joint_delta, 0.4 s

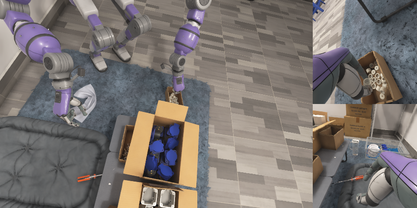R joints 17 35 8 119 0 -53 90, 489 -382 344, 41 21 -89, 52 -85 4, 20, tips 15 22 124, 15 71 126, 7 43 74, -10 41 66. L joints 91 30 -105 70 15 -36 65, 530 163 137, -12 24 -96, -91 37 21, 7, tips 15 -31 124, 16 -62 126, 7 -44 69, -10 -41 61. Torso joints 10. Camera 795 -353 970, -27 38 -89, 61 78 15

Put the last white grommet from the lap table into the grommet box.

R500500500500500500500499t500500500i500500500m500500500r500500500 L471457508404490549499493t501496499i500504499m500500500r500500500
